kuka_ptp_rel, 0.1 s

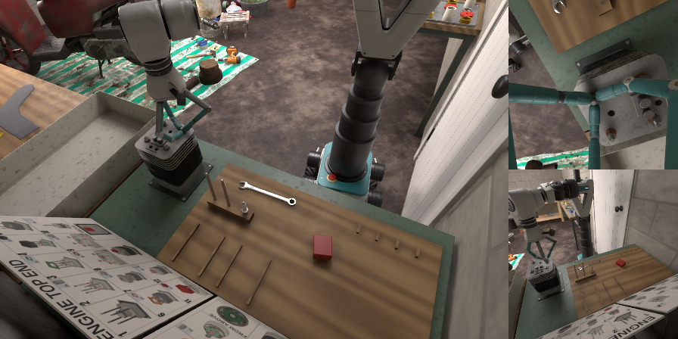R joints 60 80 -52 118 88 -97 100, 470 -456 145, 0 0 -100, 43 -90 0, 8, tips 0 -8 164, 11 4 168, -8 7 166. Torso joints 319. Base. Camera 905 -74 662, -57 -25 -78, -32 94 -7

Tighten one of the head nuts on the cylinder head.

PTP_REL {A1 0.00, A2 -0.02, A3 0.00, A4 -0.05, A5 -0.01, A6 0.00, A7 -0.03}
GRIP(4.8)
SET_thumb({thumb_x 0.0, thumb_y -4.0, thumb_z 1.5})
SET_index({index_x 6.0, index_y 2.5, index_z 3.0})
SET_middle({middle_x -5.5, middle_y 3.5, middle_z 2.5})
